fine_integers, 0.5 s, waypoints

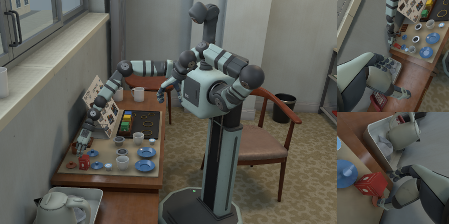R 637 -205 725, 20 -17 -96, 62 78 -1, 57, tips 12 4 104, 20 74 105, 6 74 105, -8 34 56. L 333 158 1108, -12 13 -98, -64 75 17, 70, tips 13 2 105, 17 -81 105, 3 -81 105, -11 -81 102. Base. Camera 1013 1326 1678, -45 -79 -42, -88 48 4
63668,-20504,72468,9544,27259,-1387,5681,1243,449,10440,2026,7391,10549,559,7390,10537,-829,3396,5557,33302,15805,110826,10571,-28783,-2508,7037,1251,224,10467,1724,-8088,10522,348,-8057,10537,-1062,-8111,10199,0,0,0

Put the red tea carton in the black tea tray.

63432,-19694,71592,9547,27254,-1392,5665,1252,463,10440,2023,7409,10548,557,7408,10540,-830,3393,5564,33288,15795,110828,10570,-28784,-2514,7060,1233,294,10452,1709,-8089,10491,351,-8051,10541,-1042,-8099,10209,10,-1,3
